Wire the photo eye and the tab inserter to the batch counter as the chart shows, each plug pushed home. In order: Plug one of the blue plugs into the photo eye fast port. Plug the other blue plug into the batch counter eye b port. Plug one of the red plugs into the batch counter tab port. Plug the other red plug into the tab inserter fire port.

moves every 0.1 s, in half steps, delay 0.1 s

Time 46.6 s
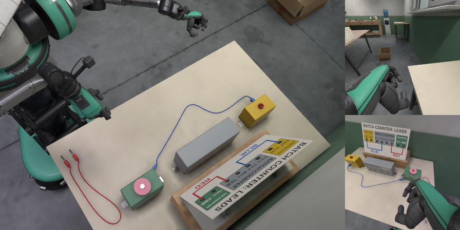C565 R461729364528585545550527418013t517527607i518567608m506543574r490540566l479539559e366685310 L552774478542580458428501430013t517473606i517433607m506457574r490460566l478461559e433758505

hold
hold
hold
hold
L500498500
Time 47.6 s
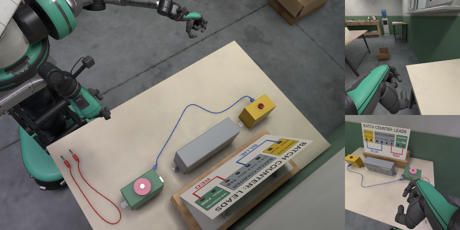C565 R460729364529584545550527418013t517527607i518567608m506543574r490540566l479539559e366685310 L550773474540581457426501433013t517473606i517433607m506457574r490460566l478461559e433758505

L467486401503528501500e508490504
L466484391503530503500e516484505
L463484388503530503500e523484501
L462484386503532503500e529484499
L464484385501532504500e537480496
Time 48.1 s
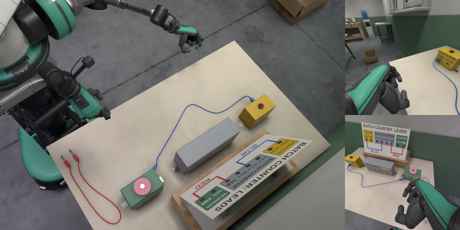C565 R460729364529584545550527418013t517527607i518567608m506543574r490540566l479539559e366685310 L541770448528583452412502453013t517473606i517433607m506457574r490460566l478461559e436756505

L465484387501532504500e544474494
L462482386503532501500e550468492
L462484386503530501500e555460488
L462488386501530502500e560450484
L463494388501530504500
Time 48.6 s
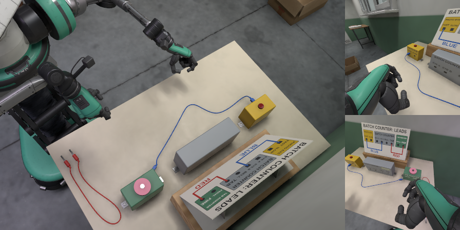C565 R460729364529584545550527418013t517527607i518567608m506543574r490540566l479539559e366685310 L530766417512585449402502480013t517473606i517433607m506457574r490460566l478461559e449748503

L469502405501524504500
L477504425501518502500
L479508437500514500500e537458479
L481512437500514500500e525528462
L475522418500516500500e516598434
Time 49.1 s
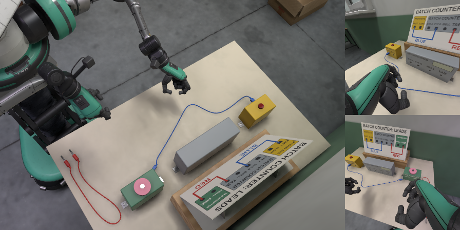C565 R460729364529584545550527418013t517527607i518567608m506543574r490540566l479539559e366685310 L522766394500586449400500500013t517473606i517433607m506457574r490460566l478461559e463732497

L468532397500520500500e515606413
L463538388500522500500
L464540390502520499500
L465544394502518499500
L465544394501518497500
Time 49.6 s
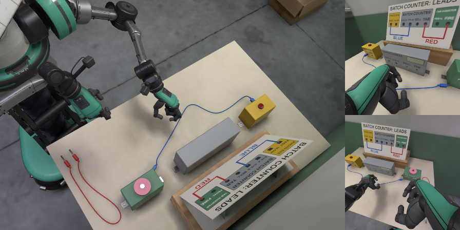C565 R460729364529584545550527418013t517527607i518567608m506543574r490540566l479539559e366685310 L513775368491587452402499517013t517473606i517433607m506457574r490460566l478461559e467754475

L465546396499518498500
L466544397500518500500
L469542405500516500500
L472536416502514499500
L480528439500510500500
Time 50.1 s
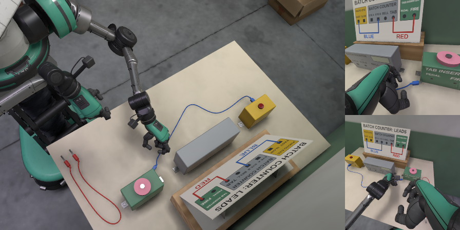C565 R460729364529584545550527418013t517527607i518567608m506543574r490540566l479539559e366685310 L503787340483588456406499534013t517473606i517433607m506457574r490460566l478461559e466764451

L489520461500506500500
L497510484
hold
L501500502
hold
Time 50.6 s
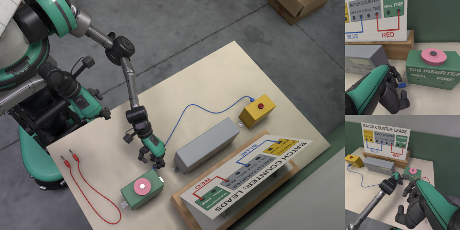C565 R460729364529584545550527418013t517527607i518567608m506543574r490540566l479539559e366685310 L499791330480588457408499540013t517473606i517433607m506457574r490460566l478461559e464765443

L504506499
L511520496499502498500
L518532492501504497500
L518534492501506497500
L515530493e502496493
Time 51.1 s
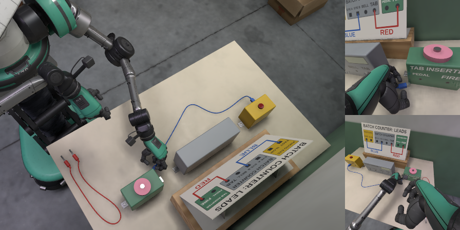C565 R460729364529584545550527418013t517527607i518567608m506543574r490540566l479539559e366685310 L503797329480589458409500542013t517473606i517433607m506457574r490460566l478461559e464765441

L509526497
L506520498500500500500
L500514500
hold
Lt500500501
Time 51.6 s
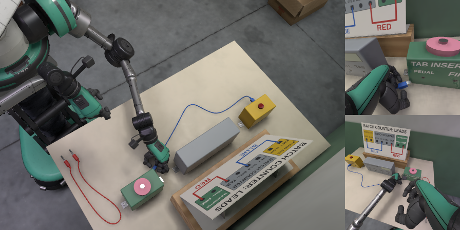C565 R460729364529584545550527418013t517527607i518567608m506543574r490540566l479539559e366685310 L504801328480589458410500543013t517472606i517433607m506457574r490460566l478461559e464765440

Lt500497501i500504500
Lt500496501
Li500505500
Lt500497500i500505500
Li501505500
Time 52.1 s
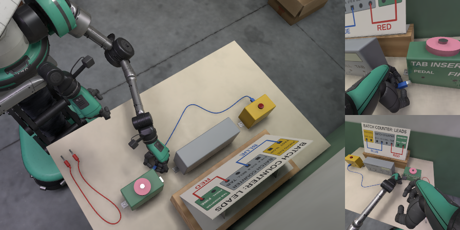C565 R460729364529584545550527418013t517527607i518567608m506543574r490540566l479539559e366685310 L504801328480589458410500543008t518470606i518437608m506457574r490460566l478461559e464765440

Lt500498500i501505500
Lt500497500i501505500
Li500505500
Lt499500500i499500500
Lt499497499i500503499r500500499
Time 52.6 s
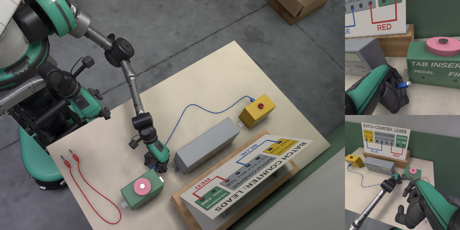C565 R460729364529584545550527418013t517527607i518567608m506543574r490540566l479539559e366685310 L504801328480589458410500543002t518467606i518443608m506457574r490460566l478461559e464765440

Lt500494498i501506497m500500497r500500497l501500497
Lt500492497i501507496
Lm500500497r500500497
Li501507497m500500497r500500497l501499497
Lm500500497
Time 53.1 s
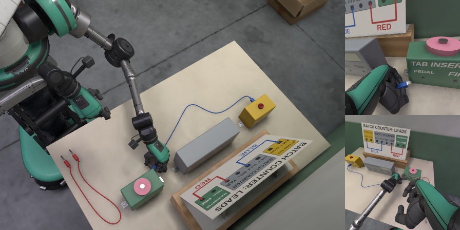C565 R460729364529584545550527418013t517527607i518567608m506543574r490540566l479539559e366685310 L504801328480589458410500543001t518466606i519444607m507457571r490460563l479461556e464765440

Lm500500497r500500497
Lm500500497r500499497l500500498
hold
Lm500500497r500499497l500500498
L499502504
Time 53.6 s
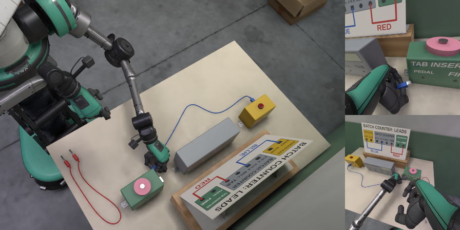C565 R460729364529584545550527418013t517527607i518567608m506543574r490540566l479539559e366685310 L504801328480589458410500543001t518466606i519444608m507456566r490459558l479460553e464765440

L495496516500504500500
L490490533500510500500m500499498r500499499l500499499
L484490547500514500500t500495498i501506497
L481494557500516500500
L481498557500516500500m500499499r499499499l500499499
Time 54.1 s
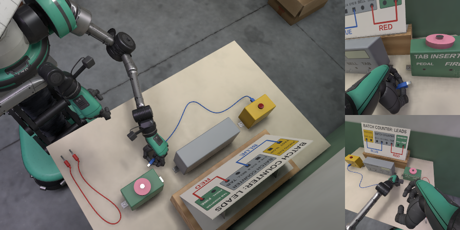C565 R460729364529584545550527418013t517527607i518567608m506543574r490540566l479539559e366685310 L501800336478589460413500550001t518466606i519444608m507456563r490458557l478459551e465765448

L483502550501514502500t501493497i502507496
L488506540501512502500
L490508528500508500500t501494497i501507496
L494504515500504500500t500496498i500505497
Lt500497499i500504498m500501501r500500501l500500501
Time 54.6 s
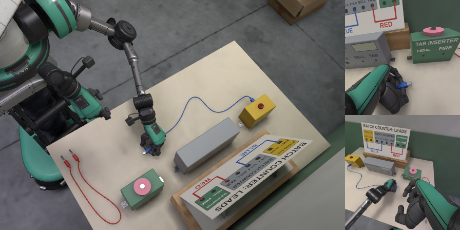C565 R460729364529584545550527418013t517527607i518567608m506543574r490540566l479539559e366685310 L498801347474589463419500558002t518466606i518444608m507455562r490457556l478458551e465763461

Lm500501502l501501502
Lm500501503r500500502
L500500500t500498499i500502499m500500501r500500501l500500501
Lt500499500i500501500m500499499r500500499l500499499
Lt500501500i500499500
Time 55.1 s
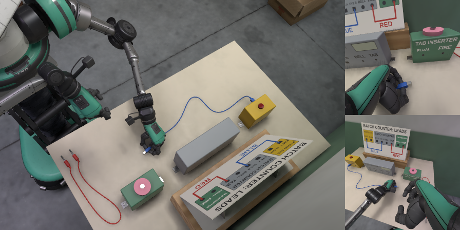C565 R460729364529584545550527418013t517527607i518567608m506543574r490540566l479539559e366685310 L498801347473589463419500558002t518466607i518443608m507456565r490458558l478459552e465762461

Lt500502500i500499500l500500499
Lt500503500i500498499m500500499
Lt500503500i500497499
Lt500507501i499491499m500501502r500501502l500500501
Lt499508500i499492500m500501506r500500504l501502503
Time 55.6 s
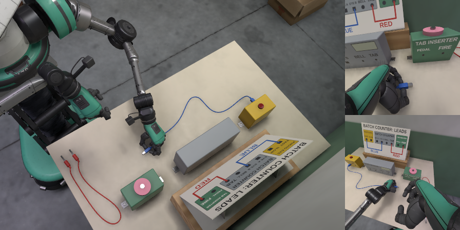C565 R460729364529584545550527418013t517527607i518567608m506543574r490540566l479539559e366685310 L498801347473589463419500558008t518470606i518439607m507455563r490458557l478458551e465762461

Lt499508500r500501503l501502506
Lm500500506r500501507l501501503
L501496502m500500506l500500502
L504478507t499501500r500501505l500500502
L510460511501498502500t500498500r500500502
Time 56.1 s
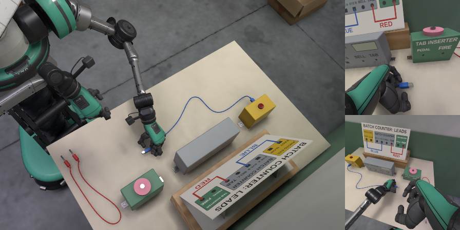C565 R460729364529584545550527418013t517527607i518567608m506543574r490540566l479539559e366685310 L498799348473589463419500558018t517478606i517433608m507456573r490460565l478460556e466762462

L513446519501496504500t500495500r500500501
R502504499 L515436527501490510500l501500502
R509520495497496499500 L519426538500482519500m500500501
R520540489494490496500 L521416546499474528500e518462528
R534564482493486492500 L526408553500468532500
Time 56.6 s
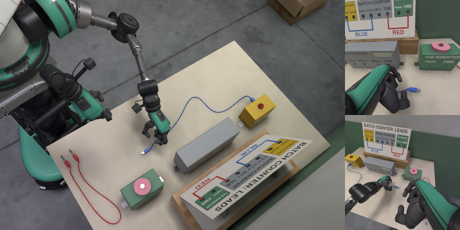C565 R462732363528585545552526419013t517527607i518567608m506543574r490540566l479539559e366686310 L502784355468586460414491549013t517473606i517433608m507456574r490460566l479460559e468757466

R543584477492484490500 L527402556501466534500
R548596474491480490500 L525402557499466534500
R552602472488478489500 L525400557499466534500
R554606474488480489500 L526402559499466536500
R552606472490482489500e527556504 L526402559499466536500
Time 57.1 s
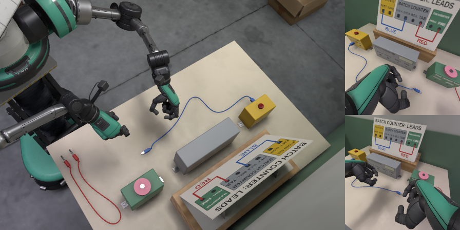C565 R474756356527587542568514428013t517527607i518567608m506543574r490540566l479539559e371698308 L508757369459574447409464521013t517473606i517433608m507456574r490460566l479460559e472747473

R552608472492484488500e528554510 L526402559499468536500
R549604471492484490500e530558513 L525404557499468534500
R546598474493486492500 L521416550499472530500
R541586476493488492500 L518430541500476525500
R530566482496492493500 L514448529500482519500
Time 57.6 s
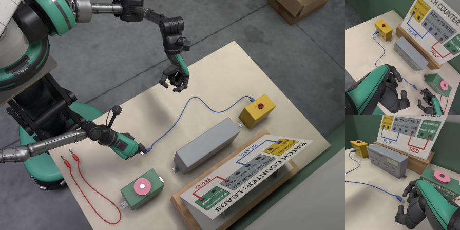C565 R488786348527588540579503439013t517527607i518567608m506543574r490540566l479539559e381716312 L514731384456559432423437495013t517473606i517433608m507456574r490460566l479460559e476736474

R519542487498496494500 L509466520500488513500
R511518494499498496500 L503484509
hold
L498500501500500500500
R500500500
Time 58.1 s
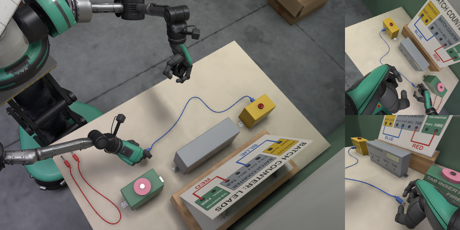C565 R491791347529587539581500441013t517527607i518567608m506543574r490540566l479539559e382720313 L516726387457557430427433491013t517473606i517433608m507456574r490460566l479460559e477734473

hold
R500502500500504500500
R500510500500518500500
R501518497500532500500
R503522497500542500500
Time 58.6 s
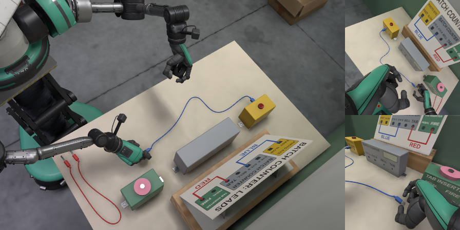C565 R491793346532587537575500434013t517527607i518567608m506543574r490540566l479539559e382721314 L515726387457557430427433491013t517473606i517433608m507456574r490460566l479460559e477734473

R505524496499544498500 L500498500
R504526494499532498500
R503526495500518500500
R503526495
R503522495t500504500i500496500
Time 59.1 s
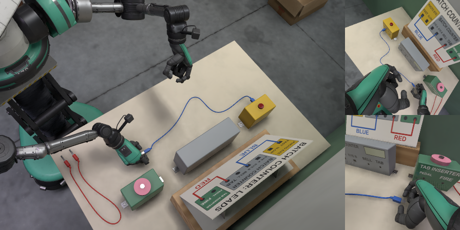C565 R493800345541587527554500416013t517527607i518567608m506543574r490540566l479539559e386728318 L516726387457557430427433491013t517473606i517433608m507456574r490460566l479460559e477734473

Rt500505500i500495500
Ri500495500
R498504501i500495500
Ri501495500
Rt500501500i501495500
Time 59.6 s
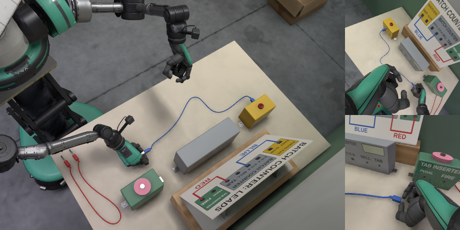C565 R493801344541587527554500416006t518532606i518561608m506543574r490540566l479539559e386730319 L515726387457557430427433491013t517473606i517433608m507456574r490460566l479460559e477734473

Rt499502500i500495500
Rt499503500i500495500
Rt499504500i500495500
Ri501495500
Rt500502499i501498499
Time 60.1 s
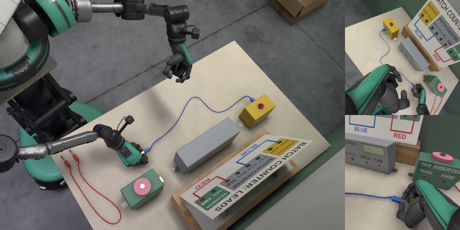C565 R493801344541587527554500416000t518534607i519555608m506543574r490540566l479539559e386730319 L515726387457557430427433491013t517473606i517433608m507456574r490460566l479460559e477734473

Rt500507496i501493496m500500497r500501498l500501498
Rt501512493i502489492r500500497l501500497
Rm500500497
Rt501514493i502488492m500500497r500500497l501500497
Ri502487492m500500497r500500497
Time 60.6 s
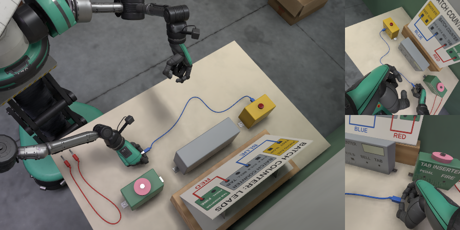C565 R493801344541587527554500416000t518534606i519555608m506543571r490540563l479539557e386730319 L515726387457557430427433491013t517473606i517433608m507456574r490460566l479460559e477734473

R500500500t501513493m500500497l500500498
R500492500m500500497r500500497l500500498
R500482500m500500497l500500498
R500470500t501509496i501491494m500500497r500501497l500501498
R498464501t501506497i501493496m500500497l500501498
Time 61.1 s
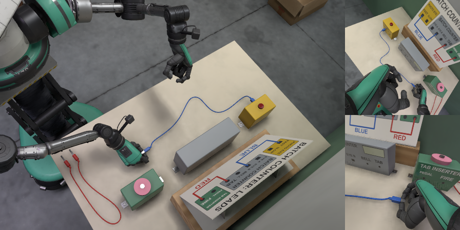C565 R493799344541587527554500416000t518534606i519555609m506544566r490540559l479539553e386729319 L516726387457557430427433491013t517473606i517433608m507456574r490460566l479460559e477734473

R500456500
R500460500m500501498r499501499l500501499
R500476500r499501499l500501499
hold
hold
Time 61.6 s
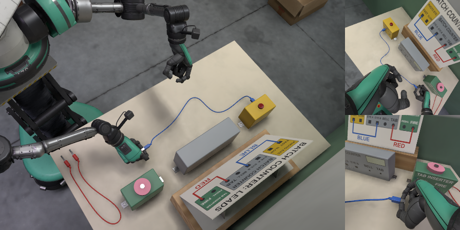C565 R493791344541587527554500416001t518534607i520555609m506545563r490541557l478541551e385724317 L515726387457557430427433491013t517473606i517433608m507456574r490460566l479460559e477734473

R506488504496492495500r500502499l500501500
R512474511492484490500t501508497i500492495
R516458518488474483500t502508496i501491494
R522446522484464476500
R528438527480458473500t501509495
